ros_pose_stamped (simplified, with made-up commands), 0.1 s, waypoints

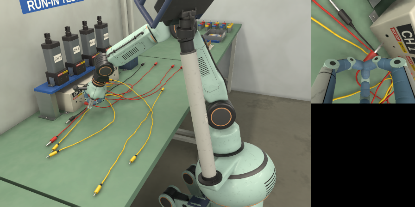R 502 258 40, 47 4 -88, 52 -82 24, 0, tips 0 -6 133, 9 3 127, -4 8 134. Base. Camera -434 888 631, 57 -67 -48, -77 -64 -3
pose: {position: {x: 0.5022, y: 0.2584, z: 0.0402}, orientation: {x: 0.923, y: 0.295, z: 0.240, w: 0.054}}
gripper: {position: 0.0003}
thumb: {thumb_x: 0.0000, thumb_y: -0.0063, thumb_z: 0.1333}
index: {index_x: 0.0086, index_y: 0.0033, index_z: 0.1273}
middle: {middle_x: -0.0035, middle_y: 0.0083, middle_z: 0.1343}
base: {forward: 0.0000, left: 0.0000, turn_left: 0.000}

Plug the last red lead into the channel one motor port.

pose: {position: {x: 0.5167, y: 0.2647, z: 0.0395}, orientation: {x: 0.937, y: 0.282, z: 0.198, w: 0.057}}
gripper: {position: 0.0000}
thumb: {thumb_x: 0.0000, thumb_y: 0.0043, thumb_z: 0.1252}
index: {index_x: 0.0033, index_y: 0.0023, index_z: 0.1246}
middle: {middle_x: 0.0094, middle_y: -0.0058, middle_z: 0.1207}
base: {forward: -0.0005, left: 0.0000, turn_left: 0.000}
